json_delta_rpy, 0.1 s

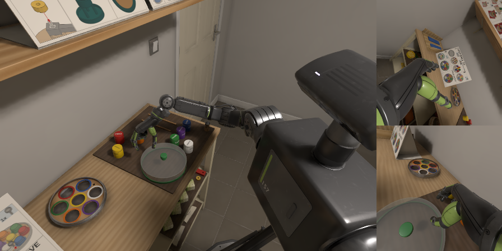R 415 -460 87, 4 41 -91, 100 1 5, 54, tips 15 12 124, 24 81 125, 6 81 125, -10 41 67, -22 39 60. L 392 305 299, 45 -89 -9, -84 -45 30, 96, tips 15 12 123, 21 -106 124, 4 -106 125, -13 -107 122, -28 -104 102. Base. Camera 404 241 795, -19 -74 -64, -98 21 4

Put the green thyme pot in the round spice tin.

{"right": {"position": {"x": -20.5, "y": -13.2, "z": 1.8}, "rotation": {"roll": 1.6, "pitch": 0.1, "yaw": -1.2}}}
